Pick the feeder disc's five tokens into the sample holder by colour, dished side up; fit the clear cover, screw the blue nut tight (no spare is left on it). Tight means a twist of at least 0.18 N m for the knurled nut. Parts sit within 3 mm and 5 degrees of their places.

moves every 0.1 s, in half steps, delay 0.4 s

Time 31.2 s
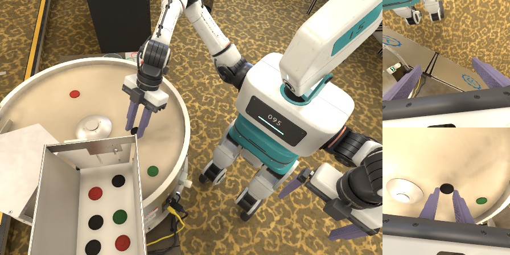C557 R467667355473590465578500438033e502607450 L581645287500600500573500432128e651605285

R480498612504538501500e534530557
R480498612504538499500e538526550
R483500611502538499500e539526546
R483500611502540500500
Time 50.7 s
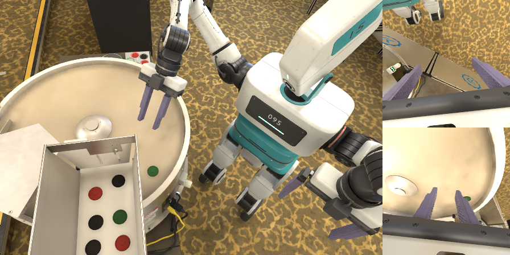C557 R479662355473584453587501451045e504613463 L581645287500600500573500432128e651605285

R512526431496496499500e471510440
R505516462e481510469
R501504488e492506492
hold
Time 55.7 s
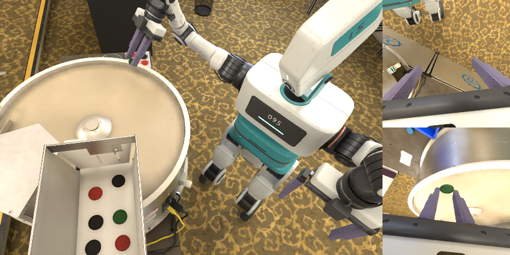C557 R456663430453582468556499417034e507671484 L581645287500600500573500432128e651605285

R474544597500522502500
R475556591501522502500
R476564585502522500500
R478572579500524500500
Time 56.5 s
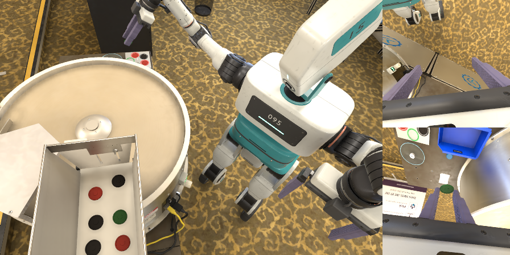C557 R444677473446583485525499403034e525679492 L581645287500600500573500432128e651605285

R480584567500522500500
R482584568500522500500
R483582566500522502500
R484586562501520502500
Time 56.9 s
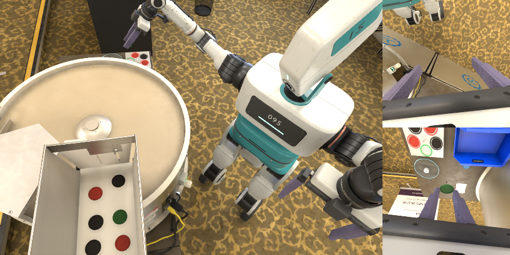C557 R439695488444583495508500400034e534687492 L581645287500600500573500432128e651605285

R486588552502518500500
R491580531
R495564513500504500500
R499534504
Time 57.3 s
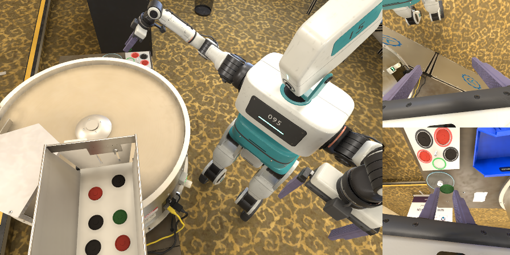C557 R435714503444583504492499400034e537694490 L581645287500600500573500432128e651605285

R500510500
hold
hold
R500518498
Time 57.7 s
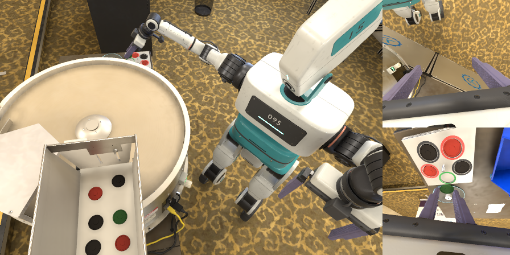C557 R434730510445583508486500401034e539699487 L581645287500600500573500432128e651605285

R502536500
R502534500
R502522500
hold
R500504500
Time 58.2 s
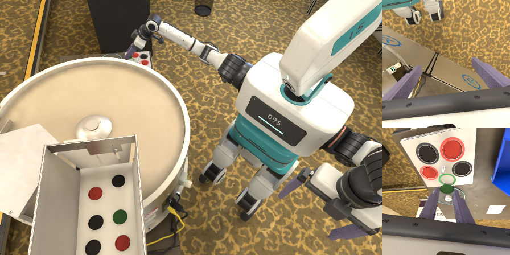C557 R434731509445583508486500401034e540700486 L581645287500600500573500432128e651605285

R500502500
hold
hold
R500498500
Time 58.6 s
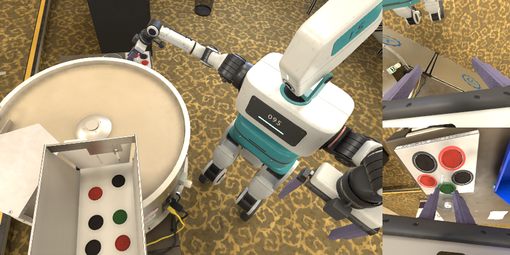C557 R434737510444583508486500401034e541702485 L581645287500600500573500432128e651605285

R500496502
hold
R500502500
R500504500
hold
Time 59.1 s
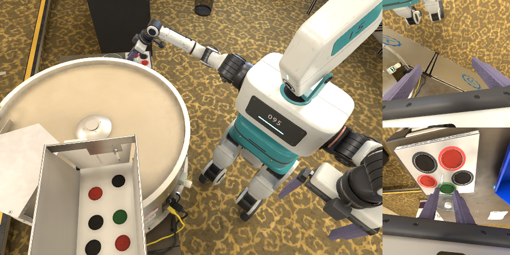C557 R434737510444583508486500401034e541702485 L581645287500600500573500432128e651605285

hold
hold
R500500500500500500512
hold
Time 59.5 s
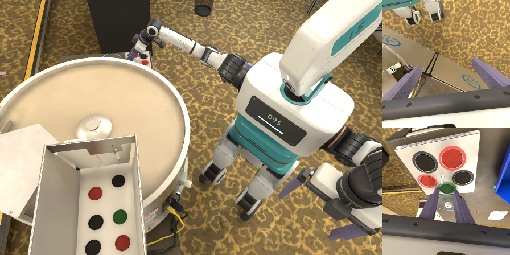C557 R434737510444583508486500401034e541702485 L581645287500600500573500432128e651605285

hold
hold
hold
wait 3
R496472499500502500500
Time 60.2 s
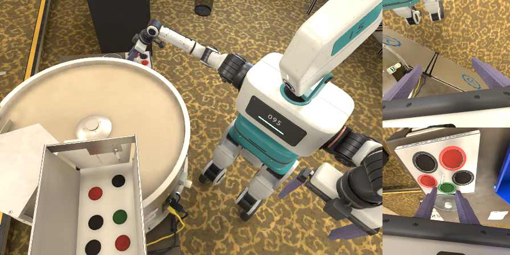C557 R434737510444583508486500401046e541702485 L581645287500600500573500432128e651605285

R486446499499504498500
R455442500498510489500
R424458499498516483500
R404480496496518483500
R404500496495516485500
R431522498498510491500
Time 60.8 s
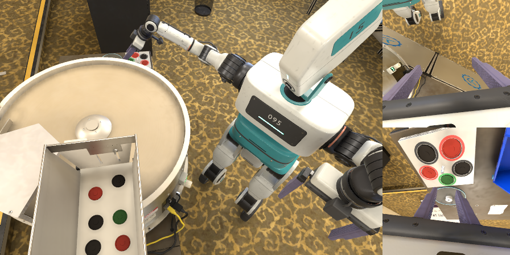C557 R432730510446584509483499401046e539700486 L581645287500600500573500432128e651605285

R461540501
R485532503502502500500
R496512501
hold
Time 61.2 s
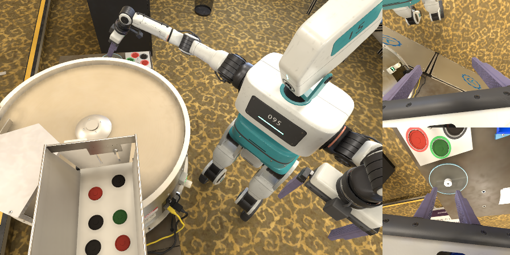C557 R412726509458590512472499404046e514685484 L581645287500600500573500432128e651605285

hold
hold
hold
R500524500e503502503
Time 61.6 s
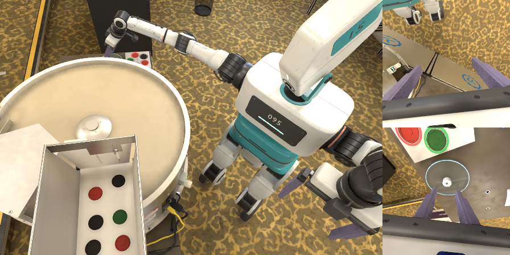C557 R409732509459590513470500405046e509682482 L581645287500600500573500432128e651605285

R498544501e506506499
R499538504
R498522500
R500512498
hold
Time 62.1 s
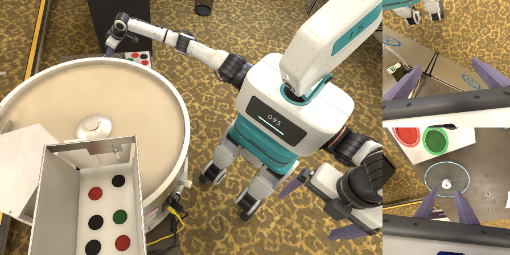C557 R409735509459590513470500404046e509682482 L581645287500600500573500432128e651605285

R500500500
hold
R500500500500500500460
R500500500500500500460
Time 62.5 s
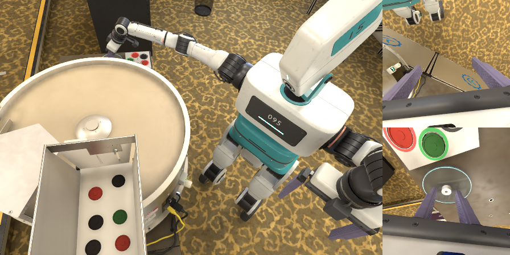C557 R409740509459590513470500404046e509684482 L581645287500600500573500432128e651605285

R500500500500500500460
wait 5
R500500500500500500460
R500500500500500500478
R500494500
R500468500500498500500
R504440499500494500500
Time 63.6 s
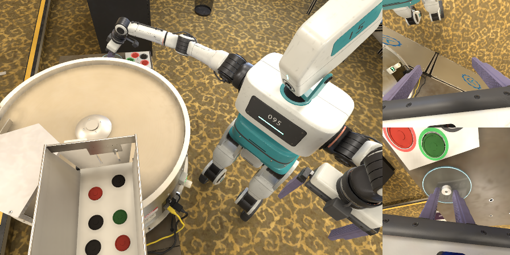C557 R409740509459590513470500404022e509684482 L581645287500600500573500432128e651605285

R529426500500484500500
R557430501500476500500
R585454505500472500500
R601480507500470500500
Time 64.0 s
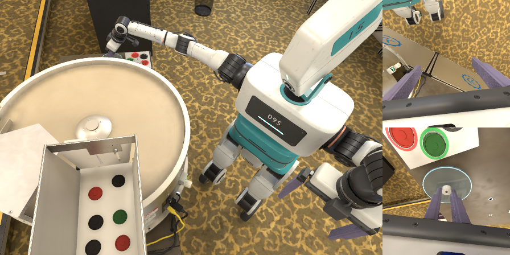C557 R409737509458590512471500404022e509683482 L581645287500600500573500432128e651605285

R611498507500472498500e590538521
R608510504499476498500e589532514
R582528502499484498500
R551540502
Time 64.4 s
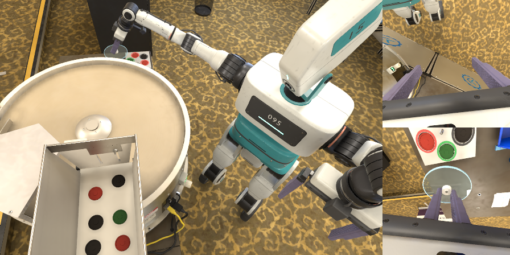C557 R420723510456590506487500401022e518686486 L581645287500600500573500432128e651605285

R523530499
R506512499
R502502500500498500500
R500500500
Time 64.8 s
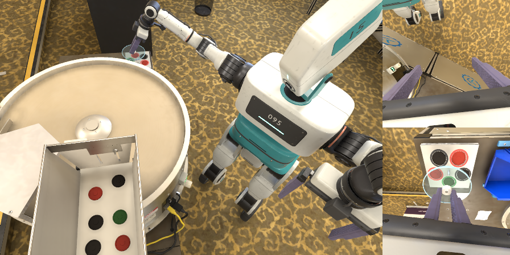C557 R442725511456590499504500400022e536694489 L581645287500600500573500432128e651605285

hold
R500502500
R500506500
R502512500
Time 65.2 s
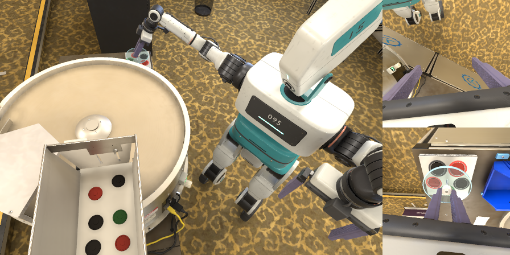C557 R445728511457590498505500400022e539696489 L581645287500600500573500432128e651605285

R502514500
R500512500
hold
R500502500
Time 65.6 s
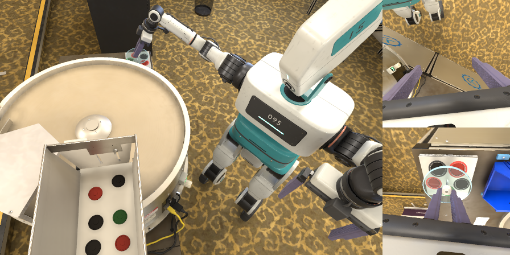C557 R445729511457590498505500400022e539696489 L581645287500600500573500432128e651605285

hold
hold
R500508500
R500518500
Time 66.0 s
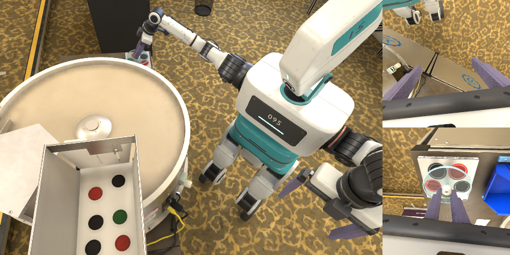C557 R445732511457590498505500400022e540697488 L581645287500600500573500432128e651605285

R500522500
R500518500
R500510500
hold
hold
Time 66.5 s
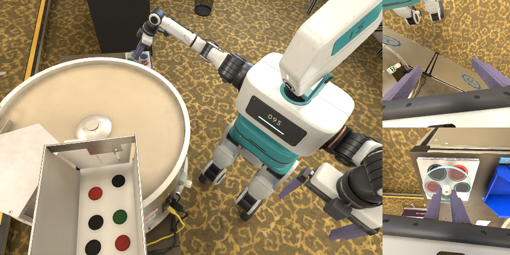C557 R445734511457590498505500400022e540698488 L581645287500600500573500432128e651605285

R500500500500500500524
hold
hold
hold
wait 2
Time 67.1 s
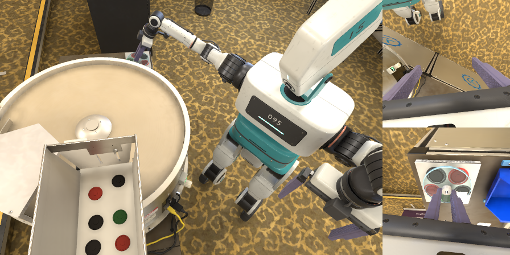C557 R445736511457590498505500400022e541699487 L581645287500600500573500432128e651605285

R500486500
R500460500499500498500
R497438487500498492500
R491430467502496482500
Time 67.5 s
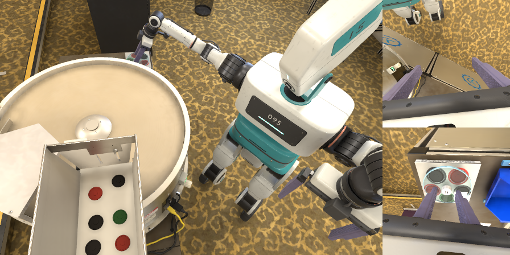C557 R445736511457590498505500400046e541699487 L581645287500600500573500432128e651605285

R484440443502496476500
R475464420502494476500
R472486407502494476500
R471498405502494476500
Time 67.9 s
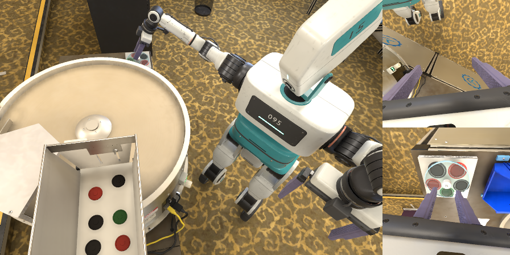C557 R445728510459591497506499400046e538695489 L581645287500600500573500432128e651605285

R471502405502494476500
R473502403502494476500e429448479
R474514410501494478500
R477536421502496482500
